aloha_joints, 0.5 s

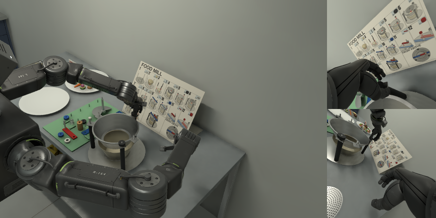R joints 112 71 -123 96 -68 42 154, 533 -342 210, 0 1 -100, 76 65 0, 40, tips 13 14 105, 20 66 105, 5 66 105, -8 34 55, -18 33 50. L joints 93 2 -111 61 64 -72 94, 649 -6 172, 0 0 -100, -90 -43 1, 27, tips 12 -20 104, 20 -59 105, 5 -60 105, -8 -33 56, -18 -33 50. Torso joints 841. Base. Camera -151 -809 1063, 62 50 -60, 66 -75 5
[1.624, 0.027, -1.930, 1.072, 1.124, -1.262, 1.648, 0.33, 0.012, -0.020, 0.104, 0.020, -0.059, 0.105, 0.005, -0.060, 0.105, -0.008, -0.033, 0.056, -0.018, -0.033, 0.050, 1.956, 1.241, -2.154, 1.679, -1.191, 0.737, 2.682, 0.49, 0.013, 0.014, 0.105, 0.020, 0.066, 0.105, 0.005, 0.066, 0.105, -0.008, 0.034, 0.055, -0.018, 0.033, 0.050, 0.841, 0.000, 0.000, 0.000]

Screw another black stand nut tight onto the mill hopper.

[1.663, 0.074, -1.964, 1.200, 1.128, -1.273, 1.725, 0.34, 0.012, -0.019, 0.104, 0.020, -0.058, 0.105, 0.005, -0.059, 0.105, -0.008, -0.033, 0.055, -0.018, -0.033, 0.050, 1.955, 1.241, -2.152, 1.674, -1.185, 0.740, 2.675, 0.49, 0.013, 0.013, 0.105, 0.020, 0.066, 0.105, 0.005, 0.066, 0.106, -0.008, 0.034, 0.055, -0.018, 0.033, 0.050, 0.840, 0.000, 0.000, 0.000]
